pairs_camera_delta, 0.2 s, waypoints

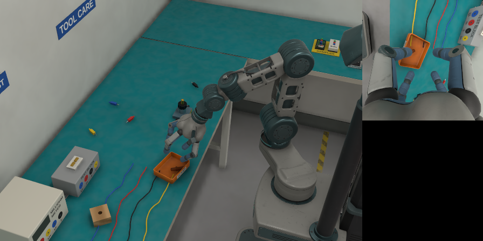R -17 100 1653, -47 67 57, -54 -73 41, 74, tips 0 -47 158, 46 0 158, 0 46 158, -46 0 158. Camera 1275, 0 -76 -65

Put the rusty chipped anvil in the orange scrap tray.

position x=+25 y=-38 z=-33 rotation rx=-1.2 ry=+2.1 rz=-2.4 grip=+6 thumb thumb_x=+0 thumb_y=-3 thumb_z=+0 index index_x=+3 index_y=+0 index_z=+0 middle middle_x=+0 middle_y=+3 middle_z=+0 ring ring_x=-4 ring_y=+0 ring_z=+0
